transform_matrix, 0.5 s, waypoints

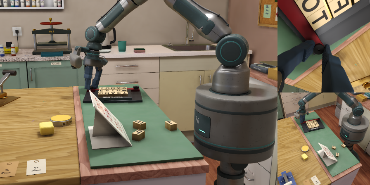R 576 -366 45, 18 9 -98, 85 48 20, 25. Base. Camera 817 1267 429, -28 -93 -24, -96 29 0
matrix: -0.488 0.853 0.182 0.576 0.873 0.480 0.089 -0.366 -0.011 0.202 -0.979 0.045; gripper: 0.025
base: 0.000 0.000 0.000

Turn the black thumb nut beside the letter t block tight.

matrix: 0.542 0.822 0.176 0.577 0.840 -0.529 -0.120 -0.379 -0.006 0.213 -0.977 0.044; gripper: 0.020
base: 0.001 -0.001 0.000
